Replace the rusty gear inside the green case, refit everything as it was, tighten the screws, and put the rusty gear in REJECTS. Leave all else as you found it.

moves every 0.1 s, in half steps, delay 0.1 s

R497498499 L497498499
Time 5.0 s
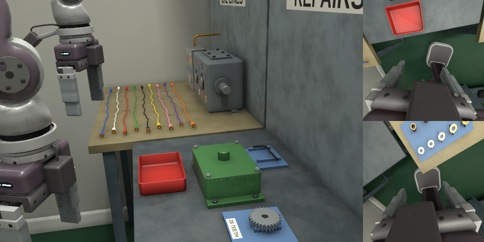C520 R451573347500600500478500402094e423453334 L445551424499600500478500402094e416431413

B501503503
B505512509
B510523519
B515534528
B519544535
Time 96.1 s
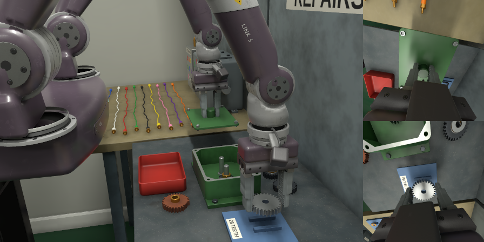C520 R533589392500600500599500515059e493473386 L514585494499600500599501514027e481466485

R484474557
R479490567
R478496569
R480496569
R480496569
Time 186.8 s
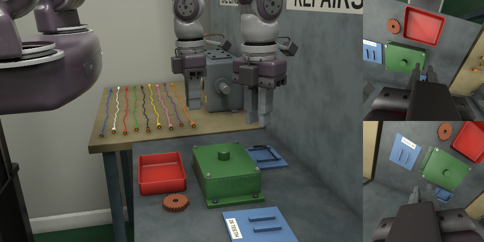C520 R534562419500600500429500570030e494451401 L503565454500600500465500594025e482441459

R493500481500492500500 L539512507502394499500
R489500476500488500500 L539512507502394499500
R487500471500488500500 L538512506500394500500
R486500467500486500500 L538512506499394498500
R488500466500486500500 L536514506500394500500
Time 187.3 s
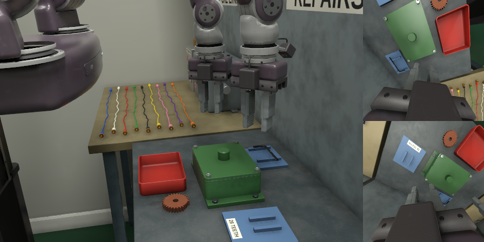C520 R532563413500600500422500563030e493449397 L514569456499600500402499522025e488447461

R487502464500486500500 L537514508500394500500
R488502466500486500500 L539512507500394500500
R486500467500486500500 L539512507499394498500
R486500467500484500500 L537514508499394498500
R485502465500484500500 L537514508500392500500
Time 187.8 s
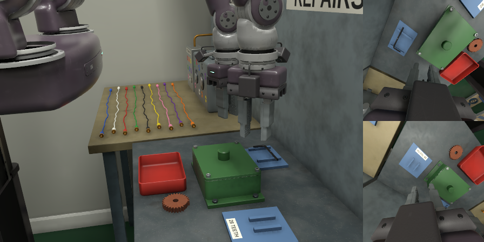C520 R530563404500600500414500552030e492448392 L525573459500600500429500430025e493454463

R487502464500486500500 L536512506500394500500
R487502464498486501500 L538512506500396500500
R487500464498486501500 L539512507500394500500
R488500466500486500500 L537514508500394500500
R486502467500486500500 L537514508501394497500
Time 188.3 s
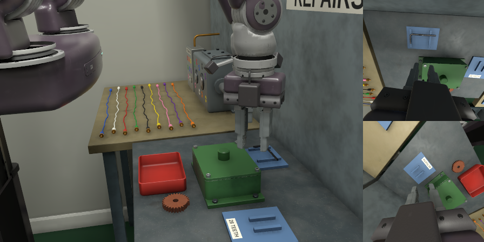C520 R527564394500600500408500539030e492447386 L536577461499600500520500402025e498462464

R486502467500486500500 L537514508501392497500
R487500469500486500500 L539512507499392498500
R489500474500488500500 L534510507498396501500
R490500478498490501500 L530510506500398500500
R491500482498492501500 L523510505499404498500
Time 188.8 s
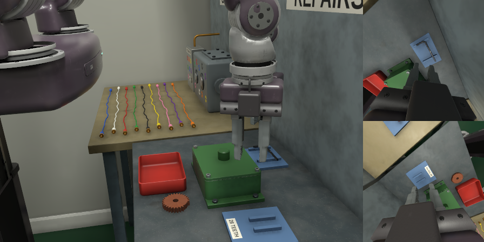C520 R524565385500600501404500528030e491446382 L546581463499600500593501464025e502471466

R493500486500494500500 L520514503499414498500
L518538504500448500500
L517564505
L510570503501498497500
L503562501
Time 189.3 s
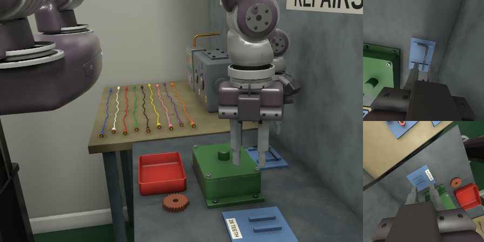C520 R524565383500600500403500524030e491446380 L552592464499600500599501514025e504485466

L500536500
L497510499
hold
hold
L499508503
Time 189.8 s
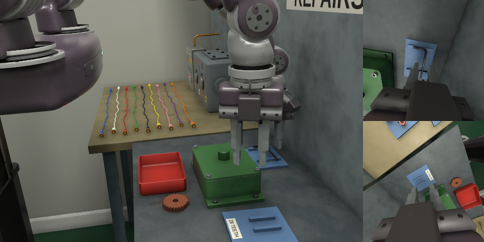C520 R524565383500600500403500524030e491446381 L552599464500600500599500513025e504490466

L497518503498500501500
L497520503
L499516503
L496510501
hold
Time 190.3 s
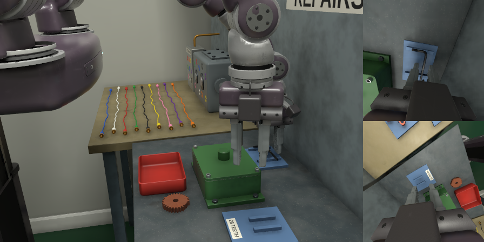C520 R524565383500600500403500524030e491446381 L552603464499600499599501513025e504494467

hold
hold
L498500501500502500474
hold
L498500501500500500500
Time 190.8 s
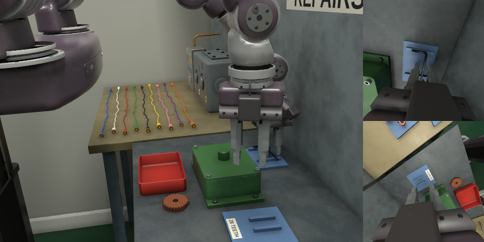C520 R524565383500600500403500524030e491446381 L552604464500600500599500513005e504495467

hold
hold
hold
L496482499500502500500
L497464499499510498500
L500444500501534496500
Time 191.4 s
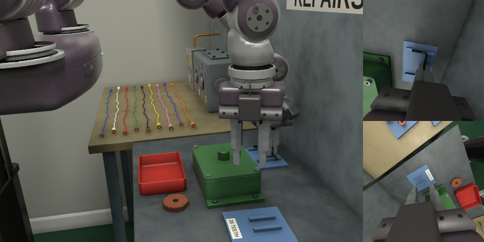C520 R524565383500600500403500524030e491446381 L552601464500600499599500511004e504491467

L501432502502558493500
L498428501502570493500
R499496503 L497430499504570492500
R500490519 L496432495505568485500
R504482541 L492432488507566476500
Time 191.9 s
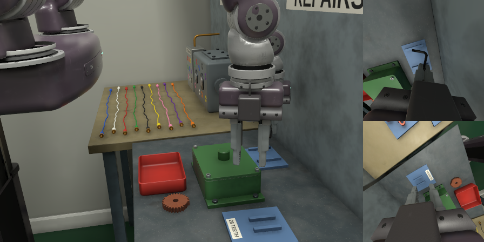C520 R524565384500600500403500524030e491446381 L552584464508600500590493457004e501471466

R507474561 L483432483507564472500
R510468575 L475436477510560469500
R509466580 L477456478510550462500
R509466580 L483476481509540459500
R510466581 L485486482508536451500
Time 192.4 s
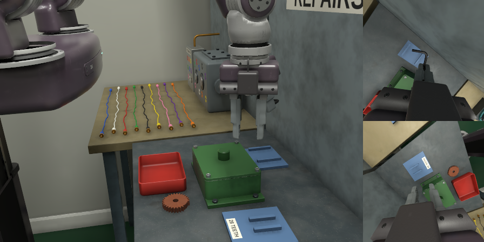C520 R526557402500600500403500524030e488442392 L548569459537593496549477416004e491454464

R512466583 L487488481512534443500
R512466583500500500500 L481486477512532438500
R510466583 L476486475513530436500
R510466581 L474486473515528435500
R510466583 L471484472517528435500
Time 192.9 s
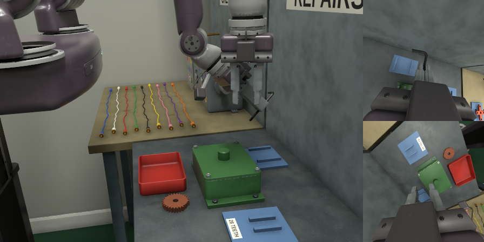C520 R529548424500600499403500524030e486441403 L543566453577563489507474404004e488463460

R510466583 L469484473517524435500
R510468581 L467484472516520433500
R509474567 L467484472515516433500
R505478551e503506516 L465484472514514438500e471604491
R501486527 L474488482507508459500
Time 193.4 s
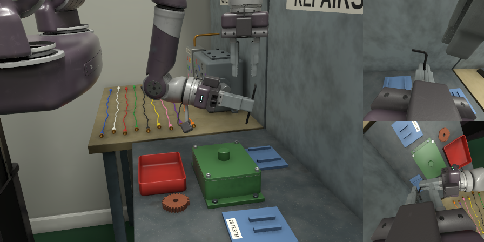C520 R532540445499600500403500524030e486443412 L534561446597512478479495402004e485488456

hold
hold
R499500498 L499502498500500500500
hold
R497500499
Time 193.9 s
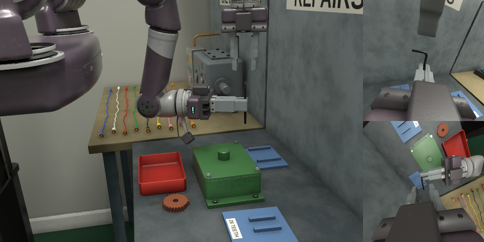C520 R532539447500600500403500524030e486444413 L532560444597500476476500403004e484492455

R497514499
R497532499501500497500
R497544499
R497546497
R497538497
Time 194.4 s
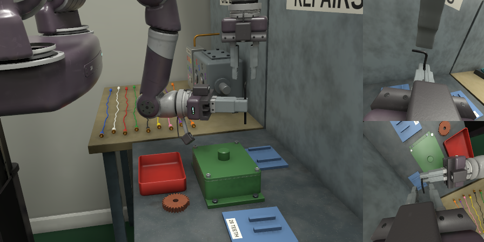C520 R532547447500600500403500524030e488448414 L532560444597500476476500403004e484492455

R497528499
R498514501
hold
R497498499
R497498499500500500470
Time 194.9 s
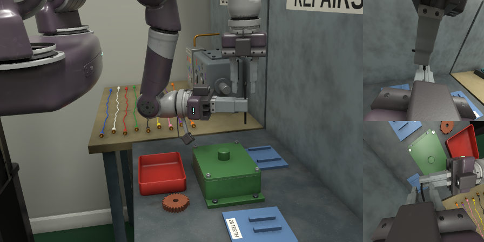C520 R532552447501600500403500524030e489450415 L532560444597500476476500403004e484492455

hold
R499500498
hold
L500496500
hold
hold
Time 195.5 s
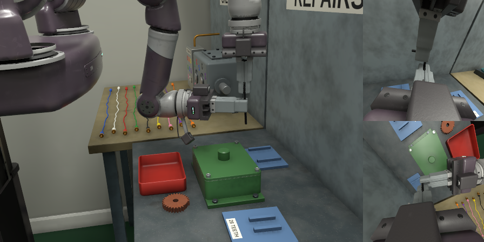C520 R532552447501600501403501524004e489450415 L532561444597501476476500403004e484492455

L499498498499500498521
hold
L497498499
hold
L496498499
L479498505
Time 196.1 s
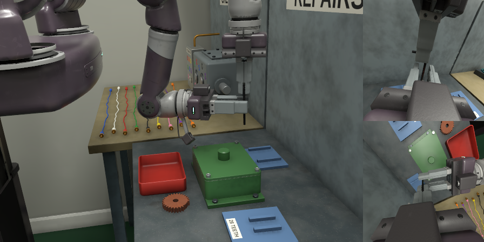C520 R532553447500600500403500524004e489451415 L532560444597500476476500403025e484492455

L460500514
L465502538500494500500e479508524
R497498499500498500500 L482504562500484500500e474508539
R498498482500486500500e502500499 L492508584500476500500e485510548
R498498458500472500500 L496508595500474500500
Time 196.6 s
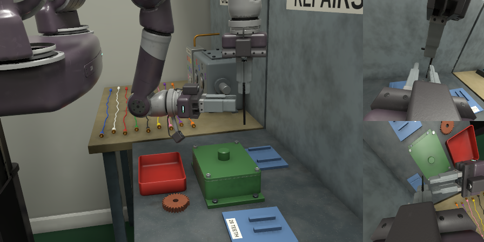C520 R532553447500600500402500522004e489450414 L525561454599501483483500401025e480494463

R499498437500458500500 L496510597500472500500
R500498422500446500500 L496510597502470499500
R498502418500436500500 L496508597502470499500
R497510425498430501500 L494508598500470500500
R497528444498432501500 L495508599500470500500
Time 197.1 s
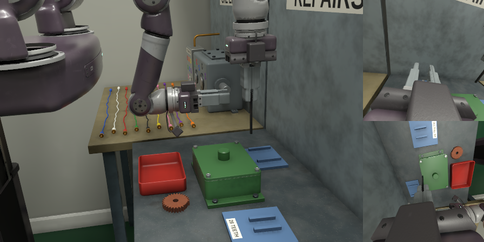C520 R532553428501600501403501475004e490446404 L524564480600500509509500400025e480497478

R499546466498440501500 L494508598500470500500
R499550485500448500500 L495508589500474500500
R498546494500456500500 L495508576500478500500
R497528499500472500500 L495504546500486500500
hold
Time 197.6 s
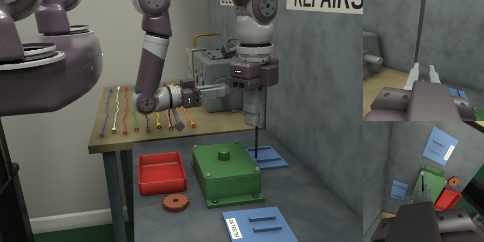C520 R533565422500600500427500432004e494453404 L523567503595500531531500405025e478499488

hold
hold
hold
hold
R498508494500464500500
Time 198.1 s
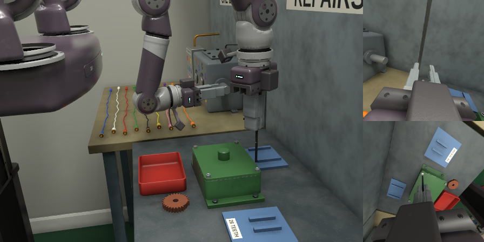C520 R533565422500600500428500430004e494453404 L523567504595500532532500405025e478499488

R497516491500432500500
R497516491500434500500
R499514492500450500500
R500512494500472500500
R501510496
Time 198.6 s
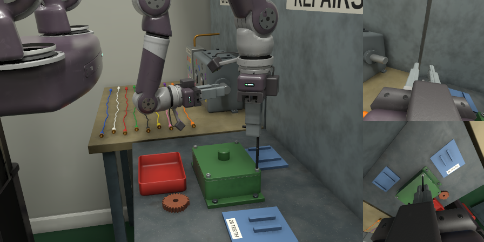C520 R533569421500600500468500405004e496456403 L523567504595500532532500405025e478499488

R501510496
R501512496499502498500
R501512496499510498500
R501512497500522500500
R501512497500540500500
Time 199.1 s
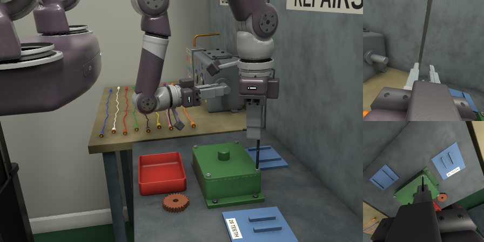C520 R533570421500600500465500406004e497456403 L523567504595500532532500405025e478499488

R500512500500556500500
R500512500499564498500
R500512500500566500500
R499512498500568500500
R499512498500568500500
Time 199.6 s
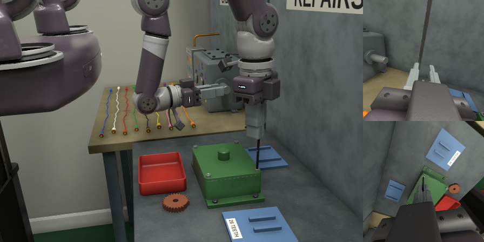C520 R534570422501600500423501436004e497457404 L523567504595500532532500405025e478499488

R499512498501568502500
R501512497501564502500
R499512496501544502500
hold
hold
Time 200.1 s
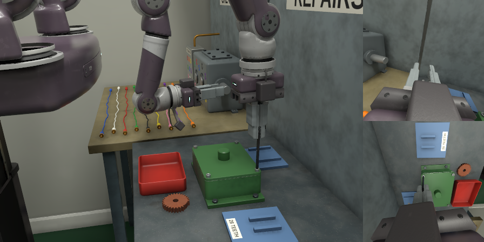C520 R534570422501600500403501476005e497457404 L523567504595500532532500405025e478499488

R496510495499486503500
R494508494499468503500
R495494493500470500500
R494480494500478500500
R488466496500480500500
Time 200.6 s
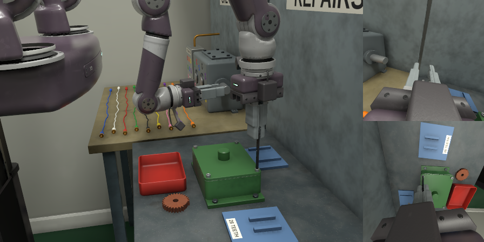C520 R534569422500600501409500459004e496455404 L523567504595500532532500405025e478499488

R475464494500472500500
R447478489500444500500
R423492485500416500500
R409498483500400500500
R409500482499398503500
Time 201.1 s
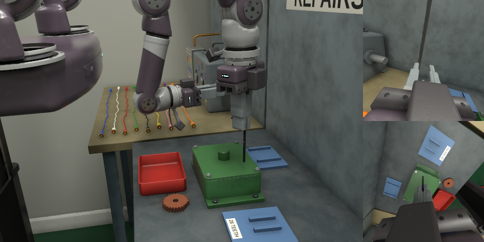C520 R521564419501600501442501419004e487446402 L523567504595500532532500405025e478499488

R420502484499408503500
R438502488501430502500
R464502494501460502500
hold
hold
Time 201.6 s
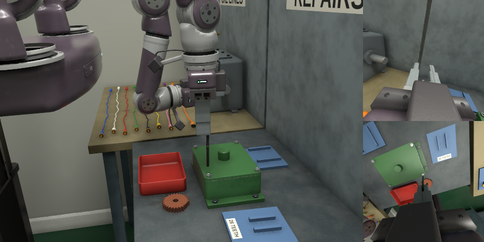C520 R505564416500600500501500400004e482443402 L523567504595500532532500405025e478499488

R499498498
R497500497
R499510498
R502520499
R502520499
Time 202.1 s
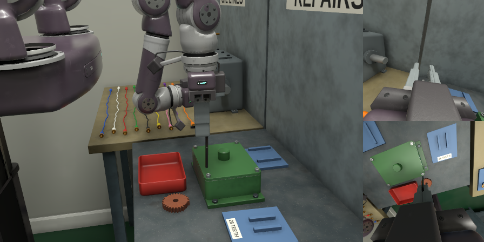C520 R506566416500600500501500400004e484445403 L523567504595500532532500405025e478499488

R500516500
R500512500500498500500
R497510499500500500500
R497506499500510500500
R497502499500522500500
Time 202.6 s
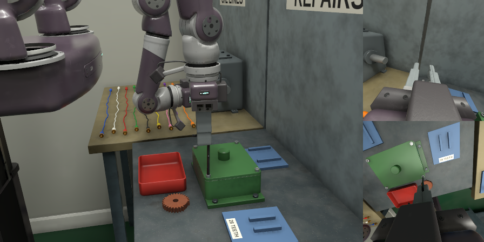C520 R506570416500600500500500400004e485447404 L523567504595500532532500405025e478499488

R498502501500540500500
R498502501500556500500
R499502503500562500500
R499502503500566500500
R501502502500566500500
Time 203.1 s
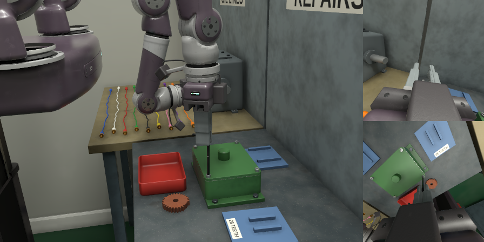C520 R506570417500600500458500409004e485448404 L523567504595500532532500405025e478499488

R501502502500568500500
R500502500500568500500
R500500500500564500500
R499500498500540500500
R499500498500518500500
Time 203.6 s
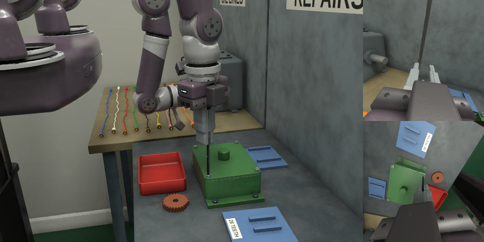C520 R507570418500600500416500445004e485448405 L523567504595500532532500405025e478499488

hold
hold
R497500497500490500500
R497496497500476500500
R497486497500476500500
